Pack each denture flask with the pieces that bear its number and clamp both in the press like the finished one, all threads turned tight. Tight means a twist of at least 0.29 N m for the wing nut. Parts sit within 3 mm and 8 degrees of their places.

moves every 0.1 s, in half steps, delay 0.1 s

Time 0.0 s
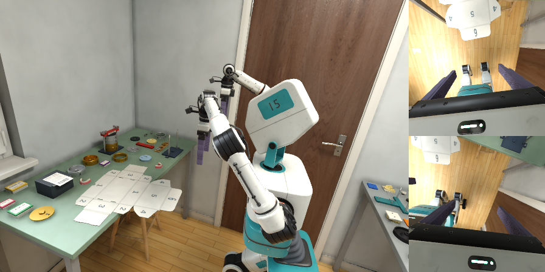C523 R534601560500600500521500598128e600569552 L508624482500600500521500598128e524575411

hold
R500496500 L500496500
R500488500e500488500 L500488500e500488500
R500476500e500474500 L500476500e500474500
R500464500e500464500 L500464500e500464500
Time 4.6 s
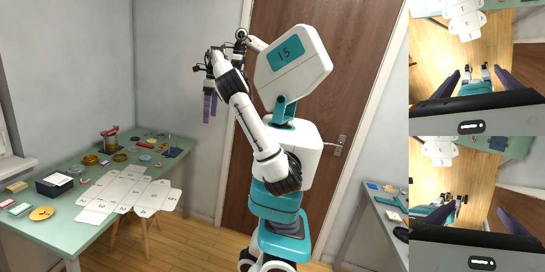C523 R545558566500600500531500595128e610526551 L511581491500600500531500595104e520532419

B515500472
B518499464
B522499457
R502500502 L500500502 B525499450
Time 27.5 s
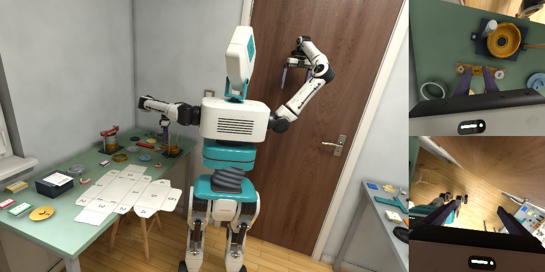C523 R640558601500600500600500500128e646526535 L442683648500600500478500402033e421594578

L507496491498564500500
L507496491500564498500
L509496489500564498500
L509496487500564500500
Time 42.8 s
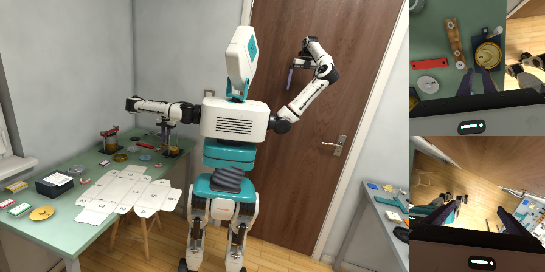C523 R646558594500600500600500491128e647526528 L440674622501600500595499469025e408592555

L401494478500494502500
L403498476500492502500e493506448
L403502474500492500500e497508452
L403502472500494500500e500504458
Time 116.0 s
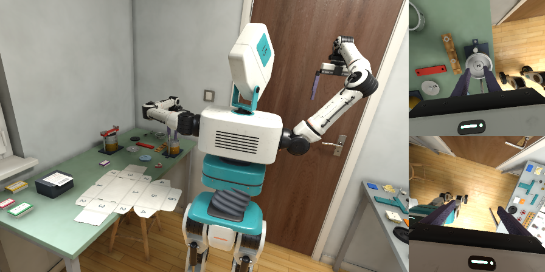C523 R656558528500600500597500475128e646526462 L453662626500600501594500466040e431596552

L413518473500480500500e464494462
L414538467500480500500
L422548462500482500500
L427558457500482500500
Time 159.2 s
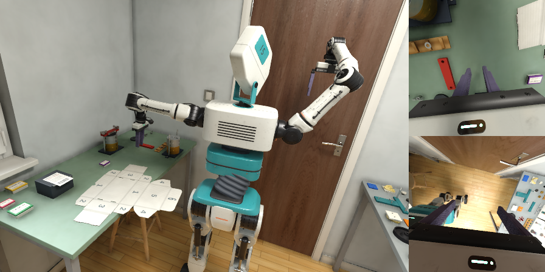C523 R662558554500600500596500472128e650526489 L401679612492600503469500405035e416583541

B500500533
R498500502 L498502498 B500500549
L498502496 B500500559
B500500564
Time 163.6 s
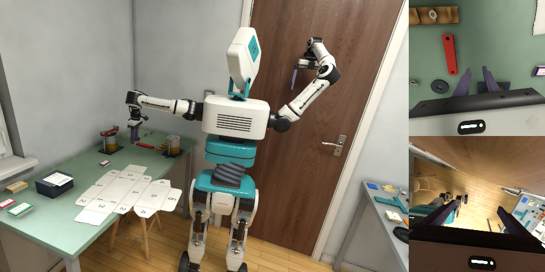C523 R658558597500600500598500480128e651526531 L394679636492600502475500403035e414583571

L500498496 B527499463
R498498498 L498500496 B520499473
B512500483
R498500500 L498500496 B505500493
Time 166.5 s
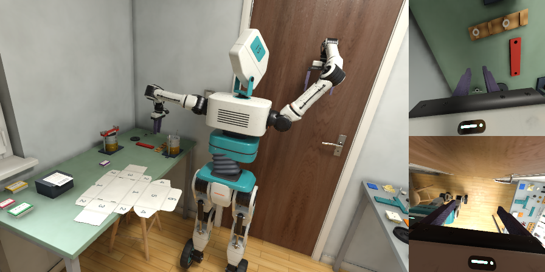C523 R672558588500600500592500461128e652526525 L419679677492600504457500410035e426583605

hold
hold
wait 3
L476496498500498500500
L447494495
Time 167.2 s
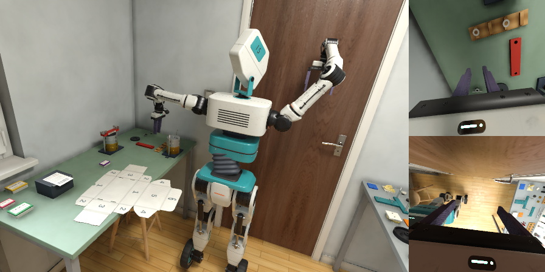C523 R672558588500600500592500461128e652526525 L416678677492600504457500410035e426582605

L425496492500496500500
L411502491500494500500
L401510492500494500500
L399516492500496500500
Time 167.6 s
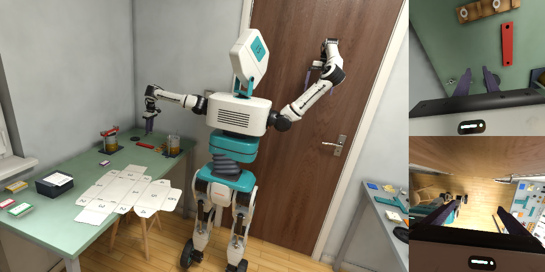C523 R672558588500600500592500461128e652526525 L399679675492600503461500408035e426584606

L405516494500496502500
L415514493500496502500
L433510495500496502500
L449504497500496502500
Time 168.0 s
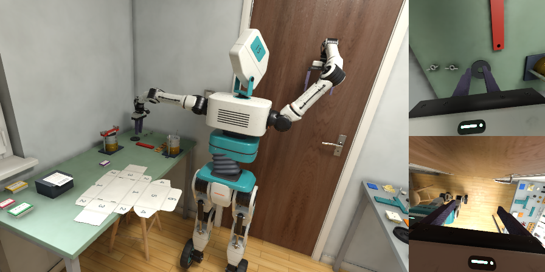C523 R672558588500600500592500461128e652526525 L380682673493600503463500407035e428591614

L472502497
hold
hold
hold
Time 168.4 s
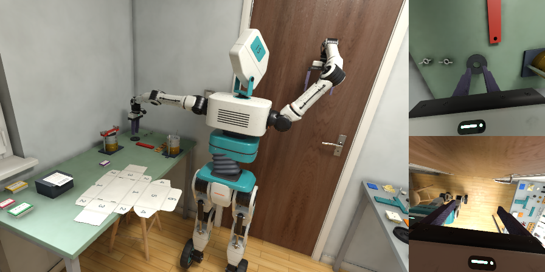C523 R672558588500600500592500461128e652526525 L377682673492600503464500407035e429593617

hold
L500506500500500500540
L502514500500500500540
L502520498500500500540
L500520498500500500540
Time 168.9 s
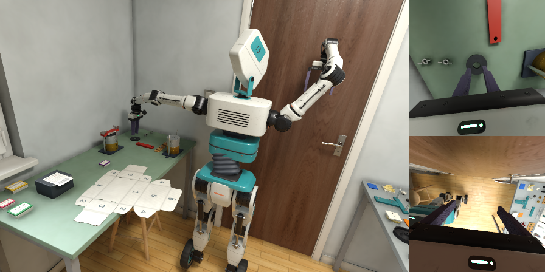C523 R672558588500600500592500461128e652526525 L377684673492600503464500407037e430594617

L500522500500500500539
L500524500
L500524500
L498520500
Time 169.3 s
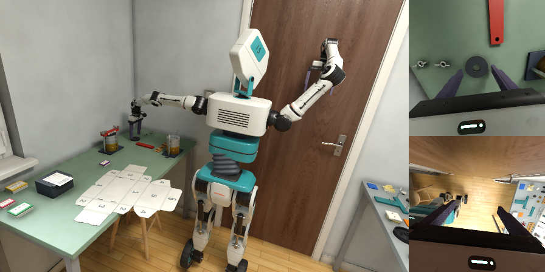C523 R672558588500600500592500461128e652526525 L377689673492600503464500407086e431596620

L500522500
L500520500
L502512500
L500504500
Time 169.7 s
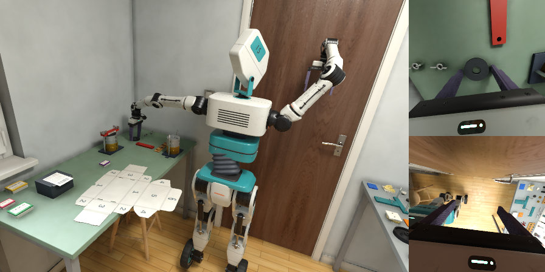C523 R672558588500600500592500461128e652526525 L377694673492600503464500407086e432599622

hold
hold
L500500500500500502485
hold
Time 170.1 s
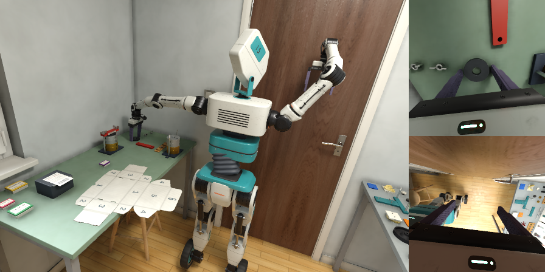C523 R672558588500600500592500461128e652526525 L377694673492600503464500407086e432599621

hold
hold
hold
hold
L500496500500500498494
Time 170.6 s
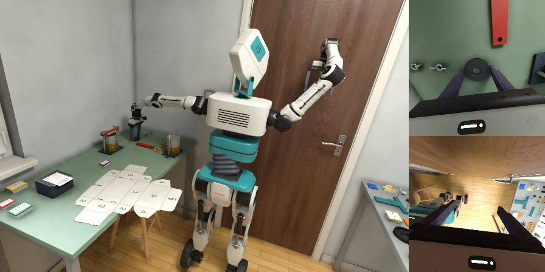C523 R672558588500600500592500461128e652526525 L377694673491600503464500407076e432598621

L500478500
L502454500500496500500
L516428496500478500500
L531412493500460500500
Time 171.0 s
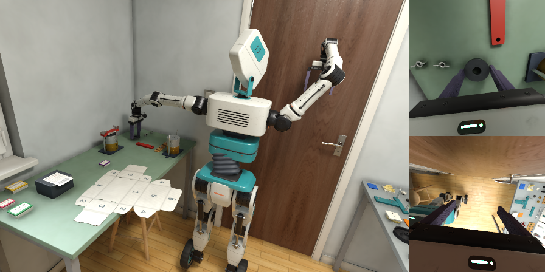C523 R671558588500600500592500461128e652526525 L379685672492600502471499404076e429592616

L555416486502452500500
L575428482502448500500
L590442479500448498500e488458443
L598454478500448496500e493468452
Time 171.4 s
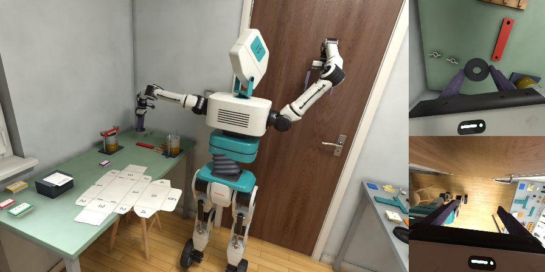C523 R672558588500600500592500461128e652526525 L393669669490600500508500400076e425580602

L604466479500446498500e496476462
L606472477498446498500e499478472
L608478477498448496500
L608482477500448496500
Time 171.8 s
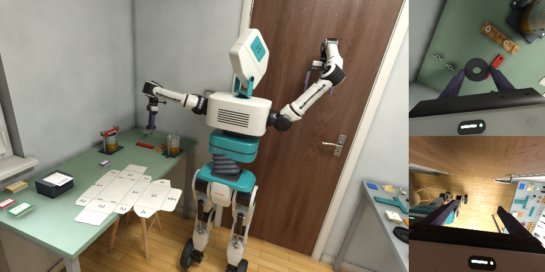C523 R672558588500600500592500461128e652526525 L419662664492600496551501414076e425575594

L610484477500448498500
L610486477498448498500
L604490477498450496500
L596494480500454496500
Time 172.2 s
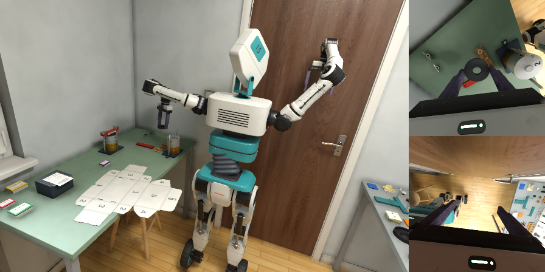C523 R672558588500600500592500461128e652526525 L439659659493600494577501436076e425572593

L577498484500464496500
L555500488498476498500
L530500495498486498500
hold
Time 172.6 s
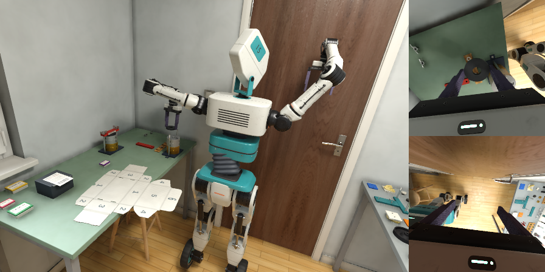C523 R672558588500600500592500461128e652526525 L451659657495600492588501452076e425573595

hold
hold
B499500501
B491500511
L500498498 B478499528
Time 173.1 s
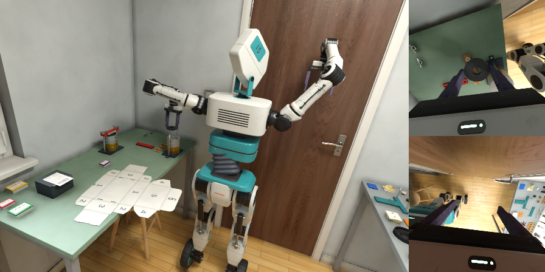C523 R671559589500600500592500462128e651526524 L449659655496600492589500453076e424573593

R496498496 L495496494 B467499541
L495496492 B465499542
B474499531
B489500514
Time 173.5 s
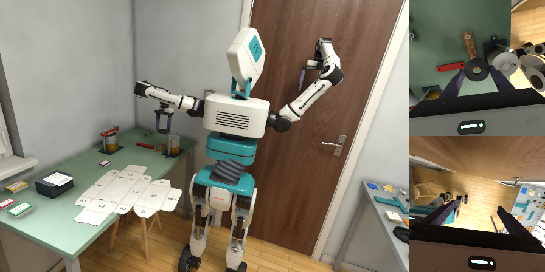C523 R661558588500600500596500472128e649526524 L434659631497600492593500463076e416572564

R509504505 L507498507
hold
hold
hold
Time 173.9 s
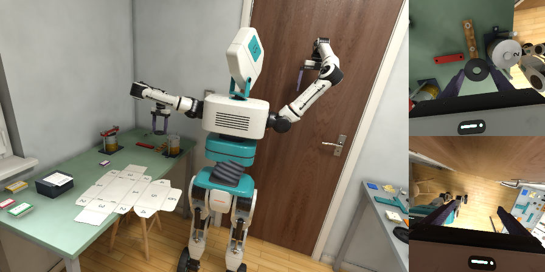C523 R661559590500600500596500473128e649526524 L433659629497600492593500464076e415573565

hold
hold
hold
hold
